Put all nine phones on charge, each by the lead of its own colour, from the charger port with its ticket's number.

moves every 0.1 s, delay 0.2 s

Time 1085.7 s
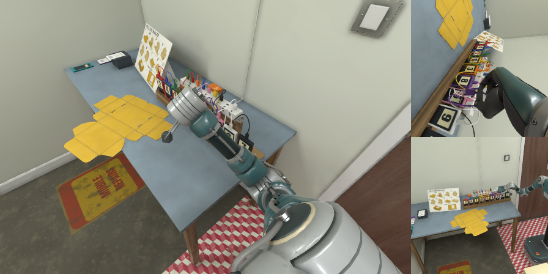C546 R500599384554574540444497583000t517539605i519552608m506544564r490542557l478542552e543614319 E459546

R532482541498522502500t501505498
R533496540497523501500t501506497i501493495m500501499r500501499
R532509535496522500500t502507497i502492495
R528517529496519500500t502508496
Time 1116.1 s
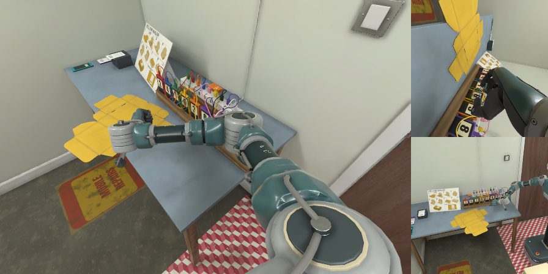C546 R453622385556557559427500569017t517524607i517570608m506544574r490540566l479539559e526586339 E459546

Re499507497
R499499499e500518492
Re499525488
Re499527486
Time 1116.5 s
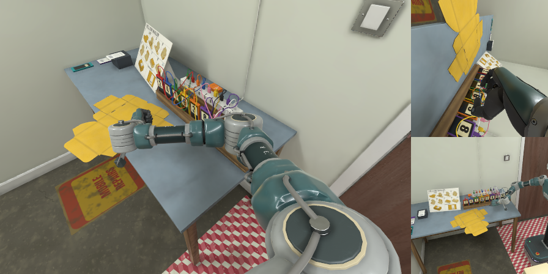C546 R453623385556558559427500569017t517524607i517570608m506544574r490540566l479539559e526587338 E459546

Re498527485
R500499498501500500500e496528483
Re494527482
Re493526480
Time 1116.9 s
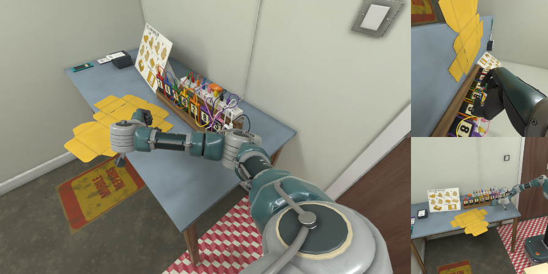C546 R453623385556558559427500569017t517524607i517570608m506544574r490540566l479539559e526598333 E459546

R500499499e492524480
Re494516486
hold
hold
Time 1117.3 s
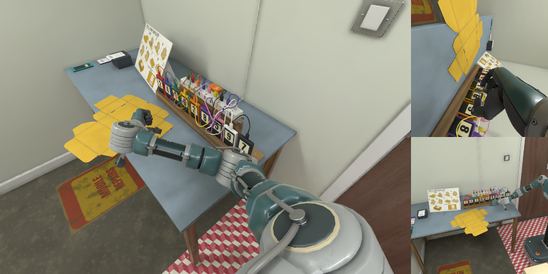C546 R453623385556558559427500569017t517524607i517570608m506544574r490540566l479539559e523610324 E459546

hold
hold
hold
hold
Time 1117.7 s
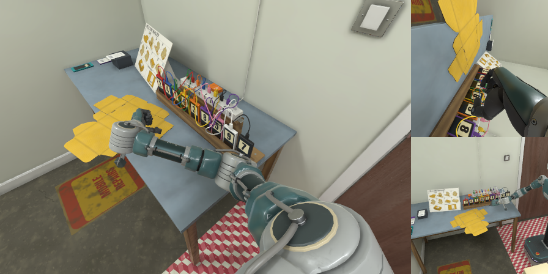C546 R453623385556557560427500569017t517524607i517570608m506544574r490540566l479539559e522610323 E459546

hold
hold
hold
hold
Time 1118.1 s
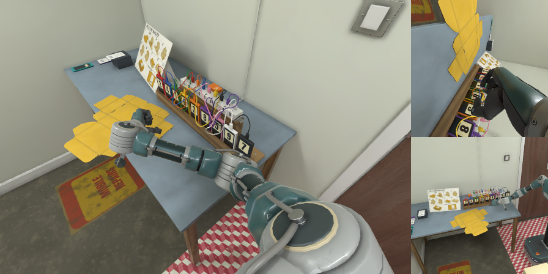C546 R453623385556557560427500569017t517524607i517570608m506544574r490540566l479539559e522610323 E459546

done
